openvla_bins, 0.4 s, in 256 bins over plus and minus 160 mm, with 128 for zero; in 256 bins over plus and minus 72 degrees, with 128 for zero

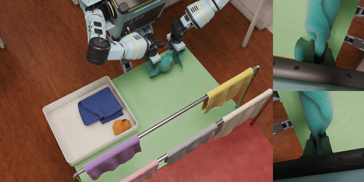R 90 -150 1726, 10 45 89, 51 75 -43, 12. L 207 -210 1757, -4 53 84, -52 -74 44, 17. Base. Camera 2372, -4 -49 -87

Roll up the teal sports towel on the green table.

147 169 142 128 128 128 21 147 168 142 128 128 128 27 128 128 128
